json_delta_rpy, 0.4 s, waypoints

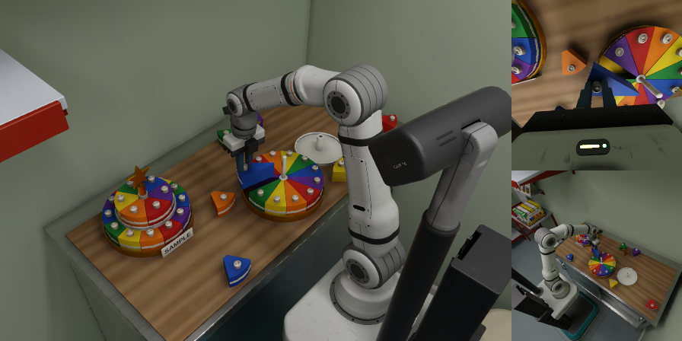R 513 -33 1062, 0 0 -100, -16 -99 0, 18. Base. Camera -180 646 1941, 51 -53 -68, -72 -69 0

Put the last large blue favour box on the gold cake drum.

{"arm": {"position": {"x": 2.8, "y": -18.2, "z": -9.3}, "rotation": {"roll": -0.6, "pitch": 0.2, "yaw": -0.4}, "grip": 0.13}}
